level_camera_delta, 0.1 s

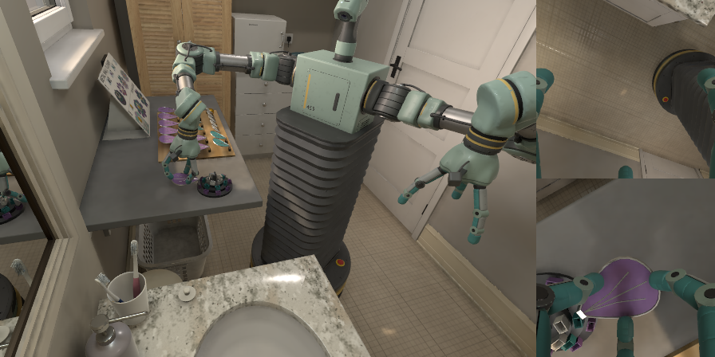R -241 576 795, -17 98 -6, -77 -9 64, 52, tips 0 -32 146, 30 17 146, -31 17 146. L 407 369 457, 0 100 0, -96 0 30, 142, tips 0 82 147, 71 -41 147, -71 -41 147. Base. Camera 645, 5 58 81, 100 -9 0

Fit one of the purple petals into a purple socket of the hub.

R500505500500500500485t500509498i486493495m514492495 L500500500 B500500500
